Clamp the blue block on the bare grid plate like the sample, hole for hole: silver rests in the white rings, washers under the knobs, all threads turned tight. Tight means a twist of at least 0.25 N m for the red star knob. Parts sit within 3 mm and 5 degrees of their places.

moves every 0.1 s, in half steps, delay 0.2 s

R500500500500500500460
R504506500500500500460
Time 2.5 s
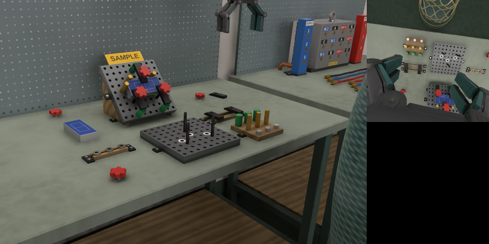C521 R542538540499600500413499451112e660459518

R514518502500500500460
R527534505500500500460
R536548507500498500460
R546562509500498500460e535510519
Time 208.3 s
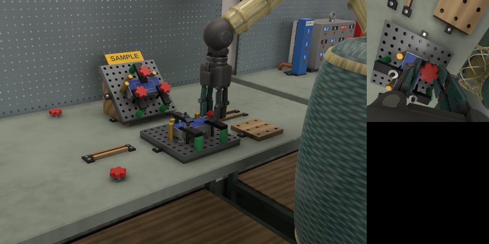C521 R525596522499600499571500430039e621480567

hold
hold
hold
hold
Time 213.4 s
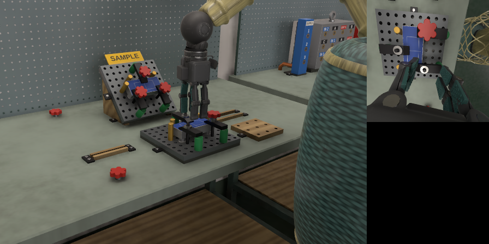C521 R509590506500600499544499410053e604472551

R426518426498470501500
R426516426499470503500e416534471
R427518428499470503500e418540470
R425520429499470503500e420542465
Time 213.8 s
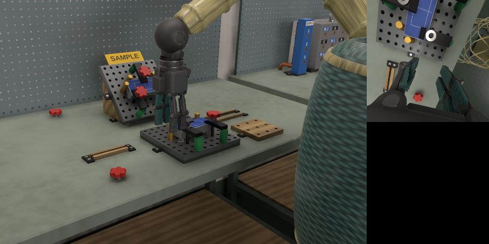C521 R491594488500600499566499424053e584478545

R426522426499470503500e420544460
R429524429501472502500e424544460
R433528432501472502500
R444532447499476503500
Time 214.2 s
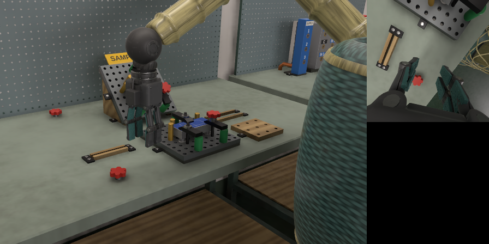C521 R475598472500600498581499441053e567487538

R457532460498480501500
R474526477498486501500
R487522486499492503500
R495516494501496502500
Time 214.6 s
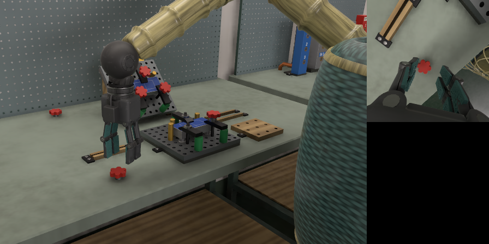C521 R464605462500600498590499456053e553496530

R499510498
R500506500500498500500
hold
hold
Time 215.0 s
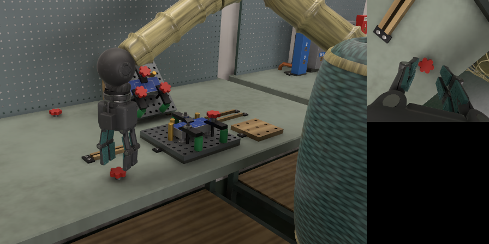C521 R463608460500600498591500458053e550499528

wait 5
R501500502
hold
hold
hold
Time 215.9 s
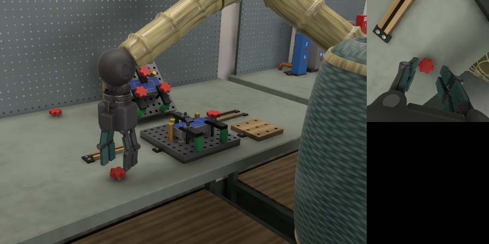C521 R463608461500600498591500459053e550499528

R498510501498502501500
R495522504e494514505
R494530507500502500500e491518504
R495530504e489516501
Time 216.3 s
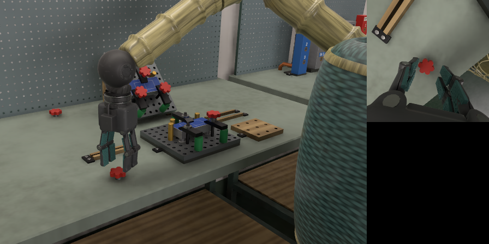C521 R463610461499600497591500458053e550499529

R498522501501502502500e493508499
R500514500
R501508502
R500506500
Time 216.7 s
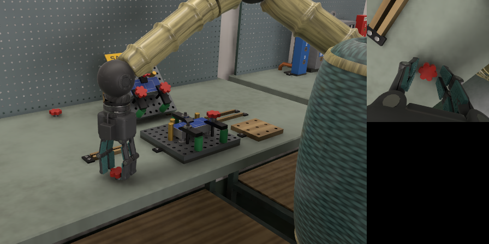C521 R462615462499600498590500457053e548503529

hold
hold
R501500502500500500460
R501500502500500500460
